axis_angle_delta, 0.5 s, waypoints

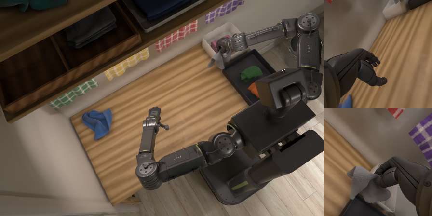R 531 -149 1044, 0 0 -100, 100 5 0, 0, tips 11 36 103, 18 48 106, 3 48 106, -11 41 102, -23 42 92. L 431 332 931, 5 -4 -100, -82 57 -7, 42, tips 12 -12 104, 18 -67 105, 3 -67 105, -10 -67 102, -23 -69 92. Base. Camera -59 452 2288, 36 -11 -93, -52 -85 -10

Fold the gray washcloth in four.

right position: -4.1 6.3 -1.0; rotation: 0.07 0.43 0.90 1.0; thumb: 0.5 2.7 -1.6; index: -0.2 -2.1 -1.0; middle: 0.1 -1.0 -0.5; ring: 0.0 -0.1 0.0; little: 0.0 0.0 0.0
left position: 0.0 0.0 0.0; rotation: -0.38 -0.92 -0.14 0.1; thumb: 0.0 0.0 0.0; index: 0.0 0.0 0.0; middle: 0.0 0.0 0.0; ring: 0.0 0.0 0.0; little: 0.0 0.0 0.0
